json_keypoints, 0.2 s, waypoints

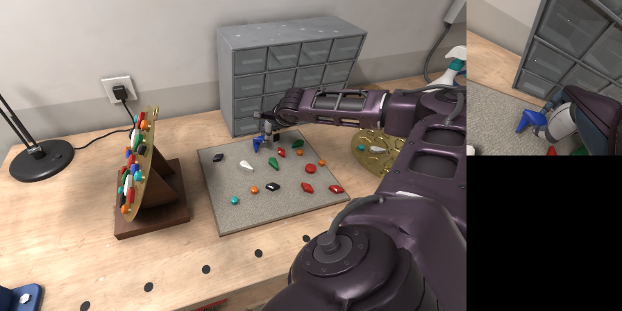R 432 -489 936, 10 16 -98, 74 -67 -4, 9, tips 12 23 104, 14 54 105, 5 37 54, -8 35 49, -18 34 44. Base. Head -43 46. Camera 109 -59 1407, 51 -47 -72, -68 -73 0
{"arm": {"points": [420.9, -508.7, 1053.8, 421.6, -479.2, 936.6, 443.4, -499.0, 935.4], "thumb": [12.2, 23.5, 104.4], "index": [13.6, 54.0, 105.5], "middle": [5.4, 37.1, 53.8], "ring": [-8.4, 34.8, 48.5], "little": [-18.2, 34.1, 43.9]}, "base": [0.0, 0.0, 0.000], "head": [-0.751, 0.805]}

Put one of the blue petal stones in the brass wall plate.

{"arm": {"points": [373.6, -551.1, 1062.7, 379.7, -525.5, 945.2, 390.3, -542.4, 943.8], "thumb": [13.5, 38.3, 100.3], "index": [14.9, 39.5, 100.9], "middle": [5.4, 37.1, 53.3], "ring": [-8.5, 35.1, 48.1], "little": [-18.0, 34.4, 43.3]}, "base": [0.1, 0.2, 0.001], "head": [-0.749, 0.805]}
